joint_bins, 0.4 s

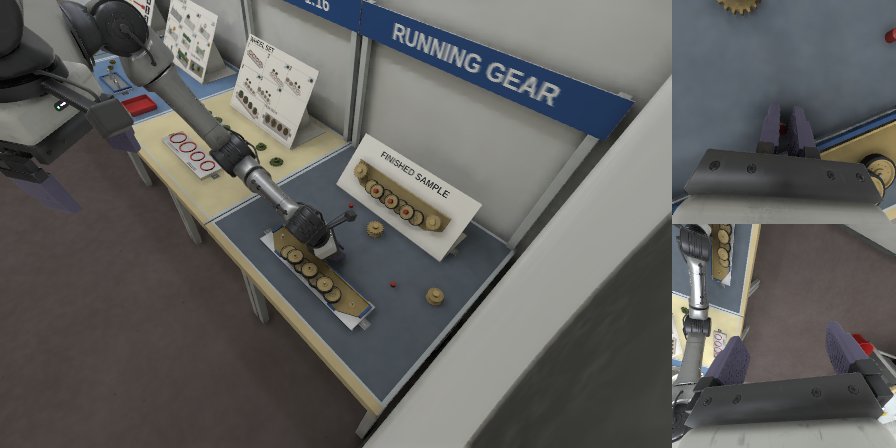R joints 109 11 -84 86 -72 97 46, 496 38 537, 2 6 -100, 51 -86 -5, 94. L joints 14 22 -8 80 -6 -78 -114, 531 441 24, 28 47 -84, 86 -51 0, 14. Torso joints 459. Base. Camera 894 21 799, -44 48 -76, 70 71 5

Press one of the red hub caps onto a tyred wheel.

128 128 128 129 128 128 128 255 117 137 126 162 143 121 102 1 129 128 128 128
